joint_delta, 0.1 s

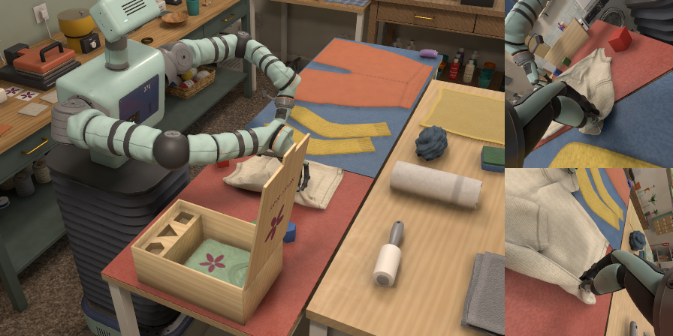R joints 98 23 -84 62 108 -60 -5, 597 63 48, 18 -23 -96, 24 95 -18, 0, tips 12 34 105, 18 41 105, 3 40 105. L joints 32 81 -30 112 127 -65 -32, 427 275 29, 1 -6 -100, -26 96 -6, 0, tips 10 -35 104, 18 -39 104, 3 -39 106. Torso joints 219. Base. Camera 1076 -1083 1004, -39 71 -58, 89 46 -3

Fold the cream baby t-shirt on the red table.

R515464483469493480528500t506536478i495475485m502488493 Lt508466480i495522487m502512492 B500500500
